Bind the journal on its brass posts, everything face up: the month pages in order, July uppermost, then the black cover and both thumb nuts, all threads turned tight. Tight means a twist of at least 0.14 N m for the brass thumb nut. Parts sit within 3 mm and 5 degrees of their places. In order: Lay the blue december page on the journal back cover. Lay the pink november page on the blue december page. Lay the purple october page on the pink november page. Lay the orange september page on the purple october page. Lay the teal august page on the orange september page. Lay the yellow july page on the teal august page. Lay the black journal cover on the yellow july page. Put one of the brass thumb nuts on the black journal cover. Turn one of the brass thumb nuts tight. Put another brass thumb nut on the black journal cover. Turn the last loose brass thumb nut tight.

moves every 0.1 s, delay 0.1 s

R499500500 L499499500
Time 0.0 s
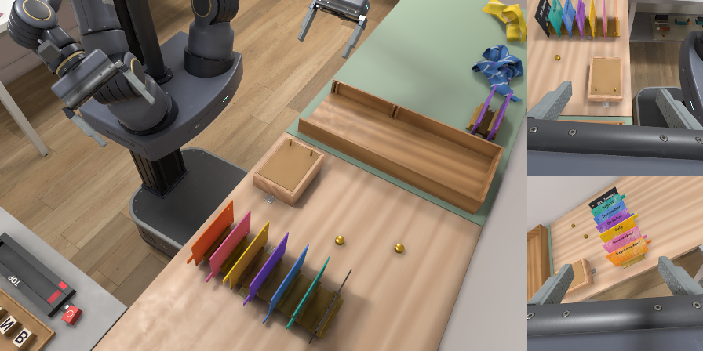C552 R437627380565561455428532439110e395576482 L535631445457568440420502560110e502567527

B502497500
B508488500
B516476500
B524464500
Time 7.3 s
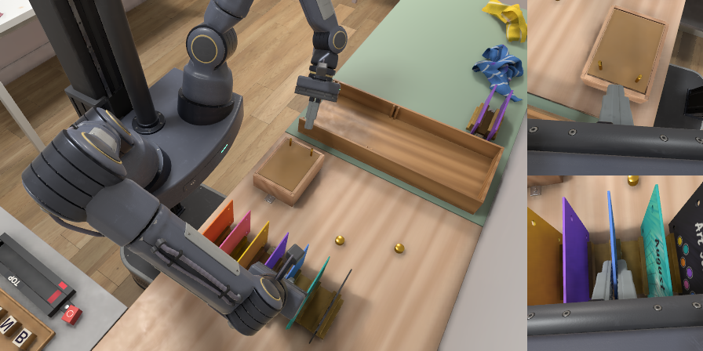C552 R513691328529582549583505444003e442591322 L531684432479577439405500532000e509571484

hold
hold
R500492500
R501482501
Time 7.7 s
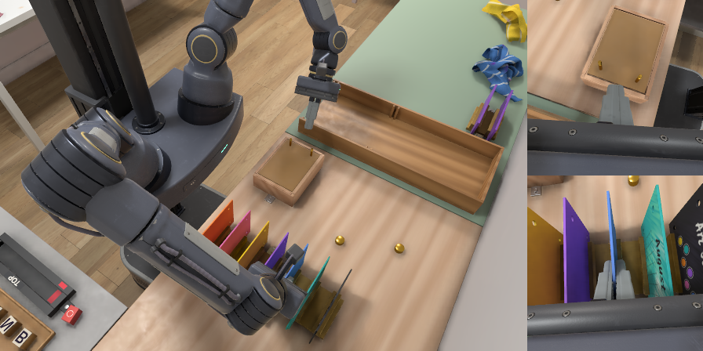C552 R513691328529582549583505444003e442591322 L531684432479577439405500532000e509571484

R504470506501500502500 L499500501
R507460512502500504500
R511454520504501507500e502487515
R513456528506501510500
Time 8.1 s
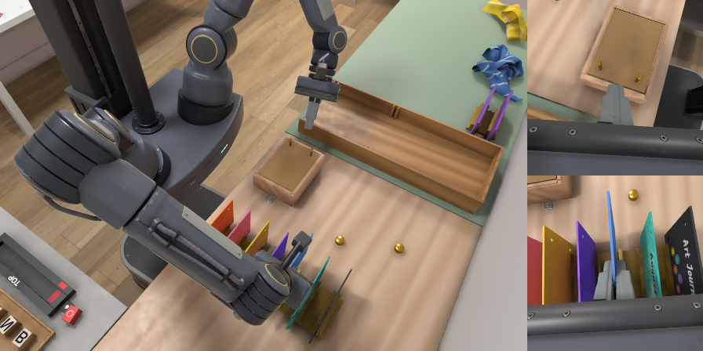C552 R516677332525582551582509444003e441584329 L531685432479577439405500532000e509571484

R512465535508501513500
R508476541510501516500
R504488547512502520500
R502498552513502523500
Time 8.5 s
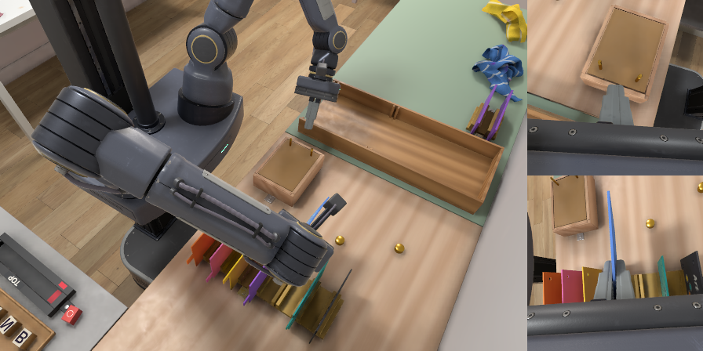C552 R520664345512580559578530445003e447583333 L531685432479577439405500532000e509571484

R500505553514502524500
R498509555515502524500
R497512555515502525500
R497514553514502525500
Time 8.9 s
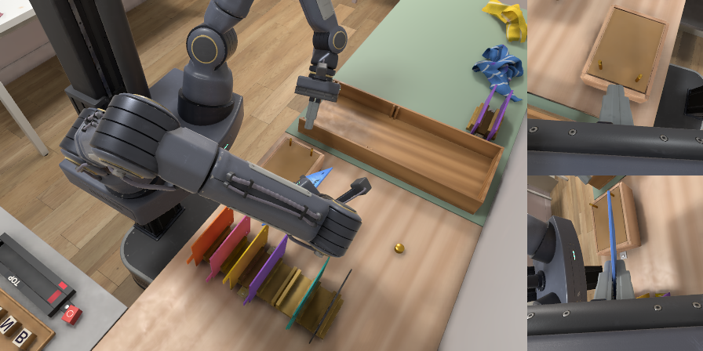C552 R521666368487565575559566453003e461590336 L531685432479577439405500532000e509571484

R497516554515502525500
R497517552515503525500
R497517548514503523500
R498517542512502521500
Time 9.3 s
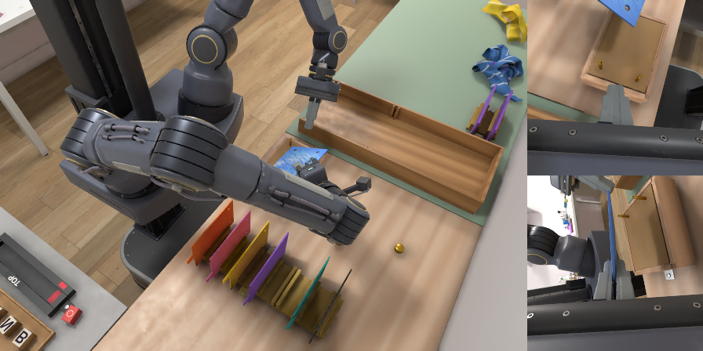C552 R520673392469538587526592469003e475603340 L531685432479577439405500532000e509571484

R498516533510502518500
R499515523508502514500
R499514512505501509500e509526499
R499513505504501506500e506521498
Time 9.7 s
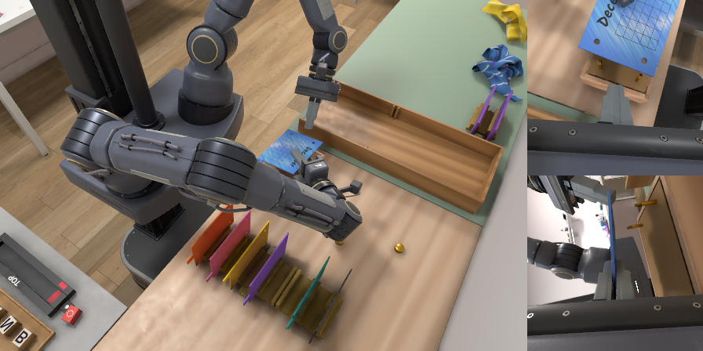C552 R520680407464515592499599484003e484617343 L531685432479577439405500532000e509571484

R499510502503501504500e504515499
R499506501501500502500
R499503500
R498501500500500500500
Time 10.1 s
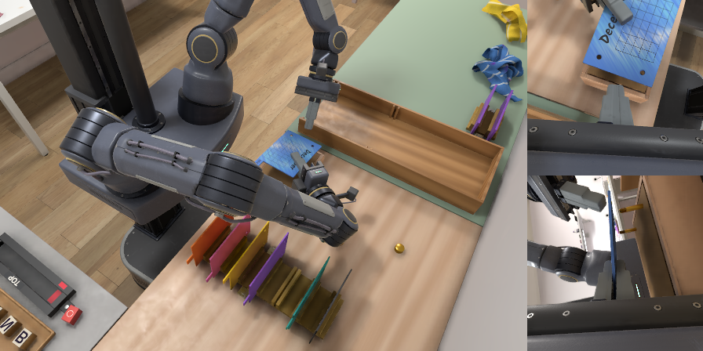C552 R520684408464508593492599488003e486624343 L531685432479577439405500532000e509571484

hold
hold
hold
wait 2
R499500500 L496500495
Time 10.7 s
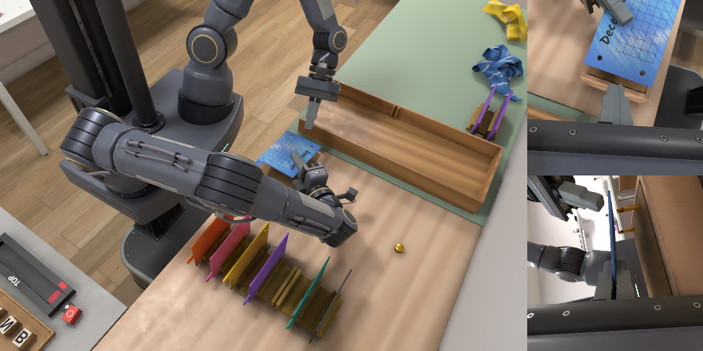C552 R520685408464508593492599488003e486624343 L531685432479577439405500532000e509571484

L494500489
R499501500500499500500 L491501483
R500502500 L489502479
R500503500 L489503481
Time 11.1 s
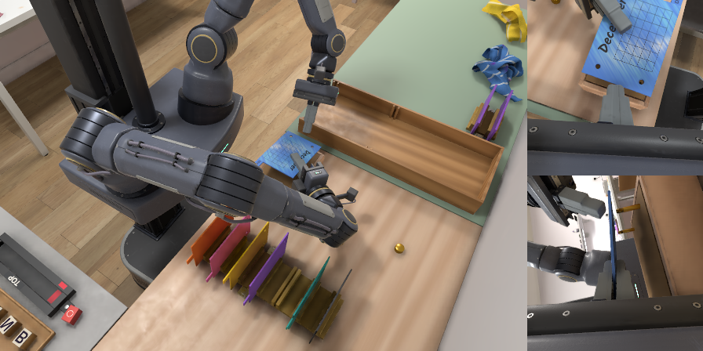C552 R520685408464508593492599488003e487625343 L529685426479577439405500532000e510571482

R499503500 L492503487
R499504500 L496505493
R499505500 L498506498
R499504500 L499506500
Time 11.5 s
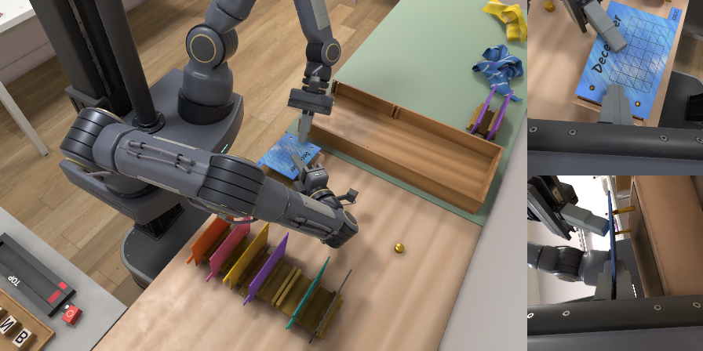C552 R520687408464508593492599488003e487626343 L526687421479577439405500532000e512572481

R499503500 L499504500
R499502500 L499502500
hold
hold
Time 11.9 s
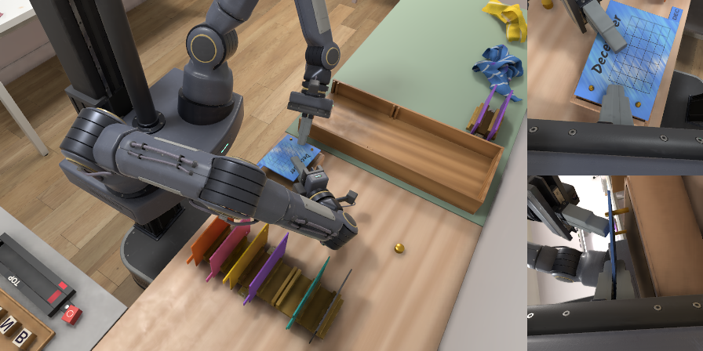C552 R520689408464508593492599488003e488628343 L526689421479577439405500532000e514573480

hold
R499502500499500501500 L499503500
R499505500498500501510 L499507500
R499507500497500501506 L499509500
R499506500497500502500 L499508500
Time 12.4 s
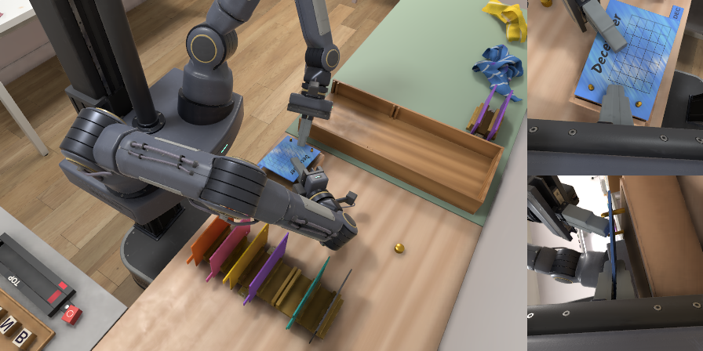C552 R520690408464509593491599487003e488628344 L526691421479577439405500532000e515574480

R499504500
R500501500 L499501500
R504499498499500499500
R511498495498500499500
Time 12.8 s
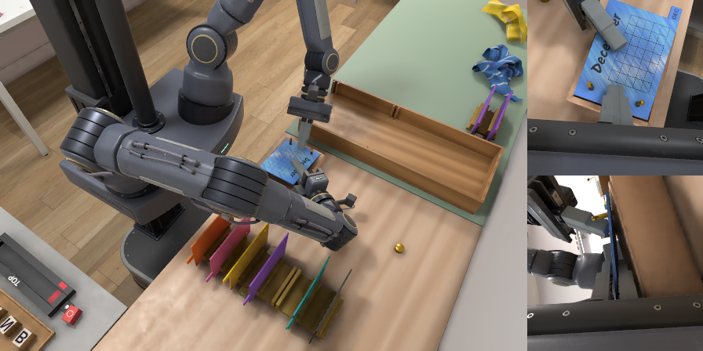C552 R521692408463511592489598484008e489629344 L526693422479577439405500532000e518576480

R519498492497500499500
R523497490496500498500
R521492490493500497500
R516485491489500495515 L499498500
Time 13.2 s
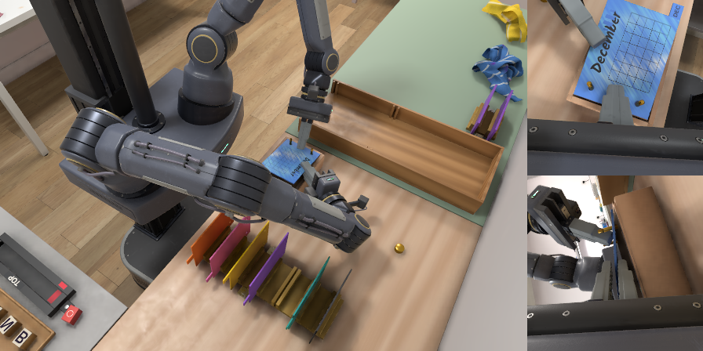C552 R528691405464516592491598480008e490631347 L526693422479577439405500532000e518576480

R504477489484499490500 L499493502
R491474484482498485500 L501488504
R480476477482497480500 L503484508
R472481471484496476500 L505482512
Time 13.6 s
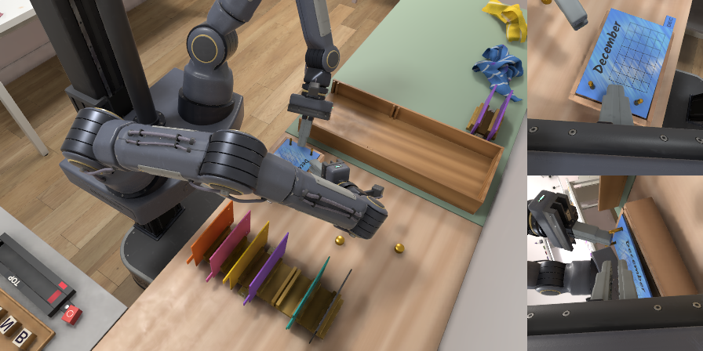C552 R531683400466540585504591459008e486614349 L527691422479577439405500532000e515574481

R464488464486495474500 L507486516
R461493460488494473500 L507492517
R459495457489493472500 L506496515
R458494458489492472500e438465485 L504497510
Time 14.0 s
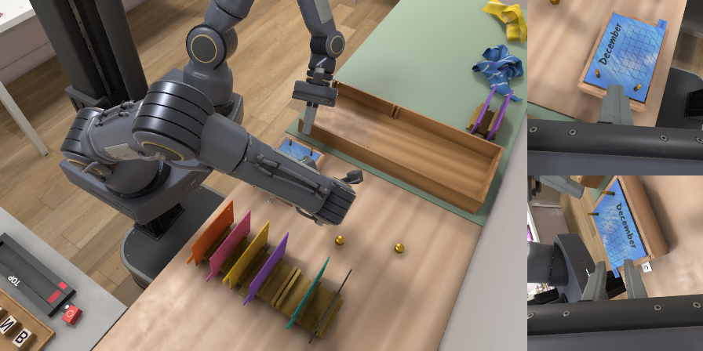C552 R517677385482567572540571443023e466588344 L530685429479576439405500532000e509571483

R458494458489492472500
R459494458489492472500
R461494460490492473500 L499500500
R463495462490493476500
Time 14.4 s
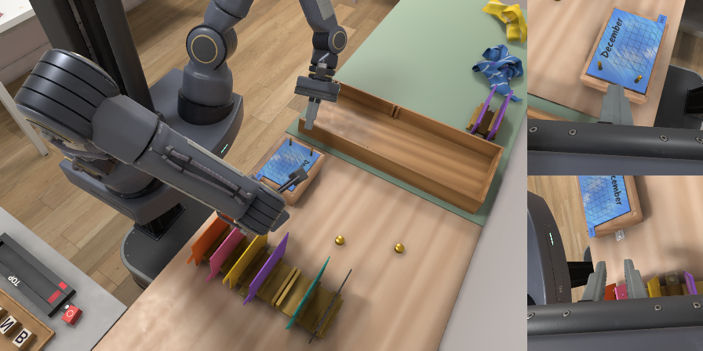C552 R497675364511581557573532440023e431572340 L531684431479577439405500532000e509571484

R467500467492495481500
R473504475495496487500
R482506483497497493500
R490506491
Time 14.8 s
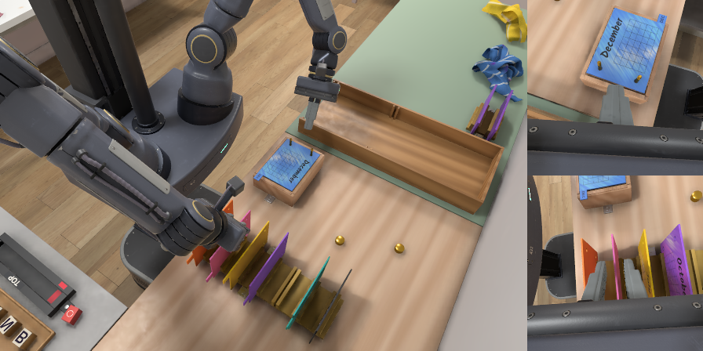C552 R485675352528582550582507443023e418570341 L531685431479577439405500532000e509571484

R495504497
R498501499500500500500
hold
hold
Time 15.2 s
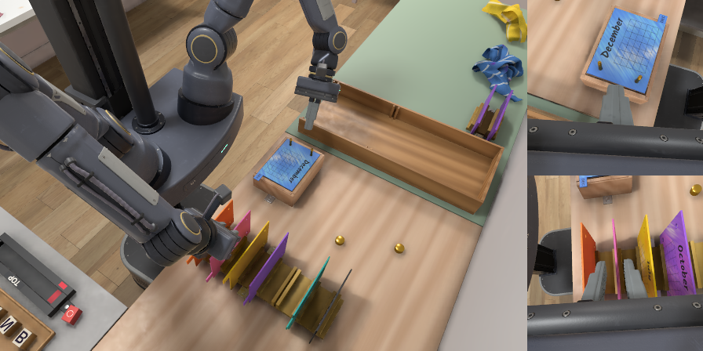C552 R482677349529582550583505444023e417570341 L531685431479577439405500532000e509571484

R499504501
R499510501
R498516500
R498521500499500499500
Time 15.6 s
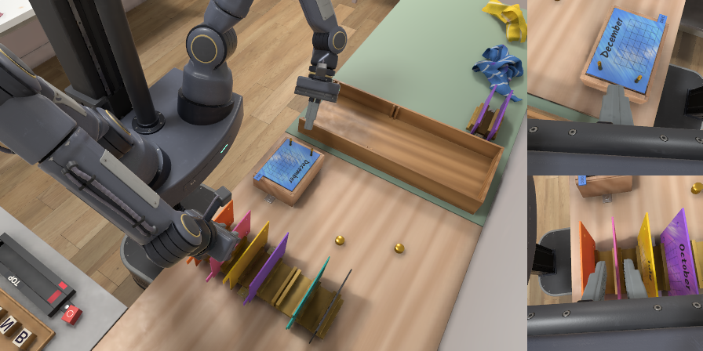C552 R482679350529582550582505444023e419571340 L531685431479577439405500532000e509571484

R498522501
R498522501
R499516501
R499509501
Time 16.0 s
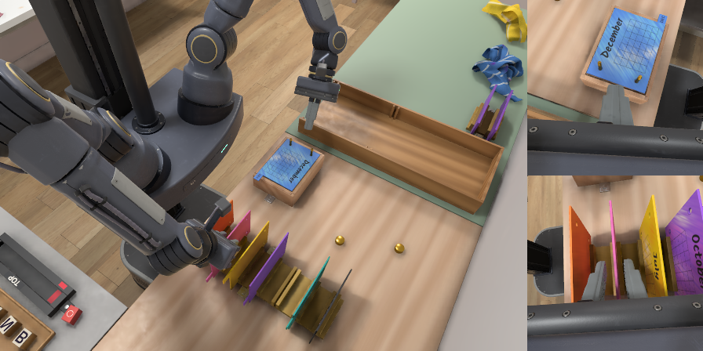C552 R482688349530582549582504444023e423575334 L531685431479577439405500532000e509571484

R499504500
hold
hold
R499499501500500500478
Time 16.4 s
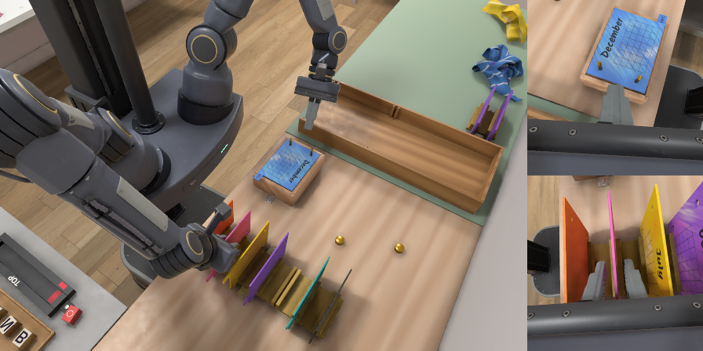C552 R482691349530582549582504444023e424577332 L531685431479577439405500532000e509571484

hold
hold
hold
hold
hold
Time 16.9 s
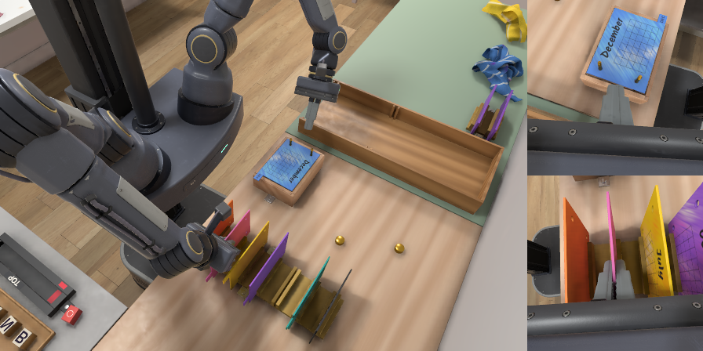C552 R482691350529582549583504444003e424577332 L531685431479577439405500532000e509571484

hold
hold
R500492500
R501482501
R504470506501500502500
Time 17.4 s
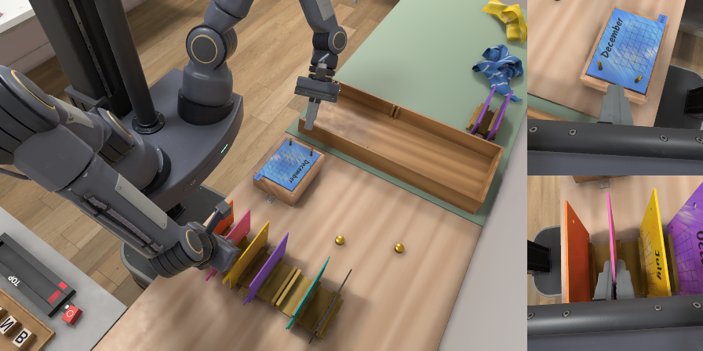C552 R482689350529582549583504444003e424576333 L531685431479577439405500532000e509571484

R508460512502500504500
R513455520504500507500
R516456526506500510500
R519465530508501514500
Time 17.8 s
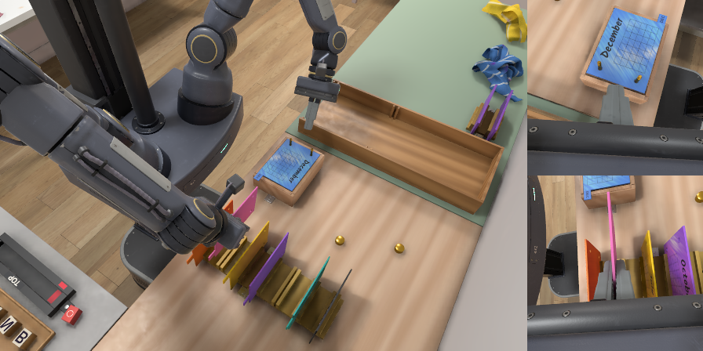C552 R487672356523582552582513444003e420569342 L531685431479577439405500532000e509571484

R521476532510502517500
R523488536512502520500
R523499537513502522500
R523506538514502524500
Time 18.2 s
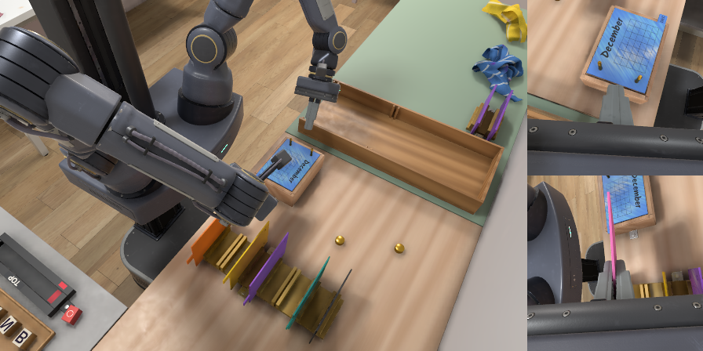C552 R496663370502576564573543447003e430570343 L531685431479577439405500532000e509571484

R523510538515502525500e559532490
R523513538515502525500
R522514537514503524500
R521516537514503524500
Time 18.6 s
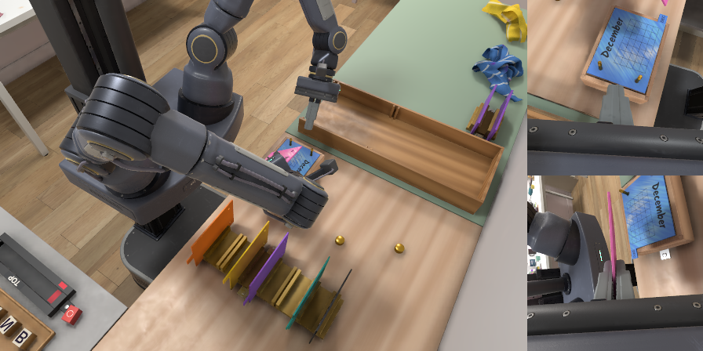C552 R508669388476553581544580460003e461588340 L531685431479577439405500532000e509571484

R521518536515502525500
R520519534514502524500
R518518530512502522500
R513517523510502518500
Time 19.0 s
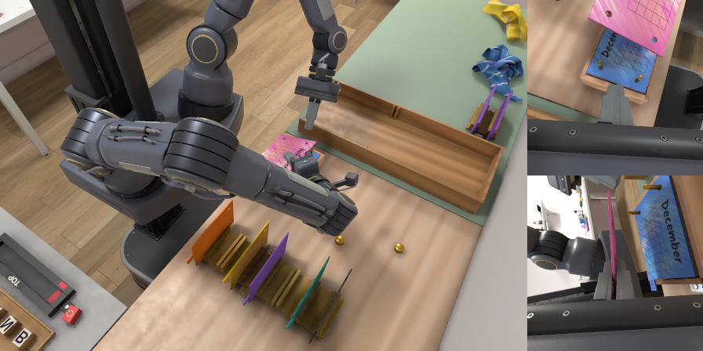C552 R516676402465528589514596476003e477604342 L531685431479577439405500532000e509571484

R509516516508502513500
R505514508505502509500
R502512504504501506500
R500510501502500504500
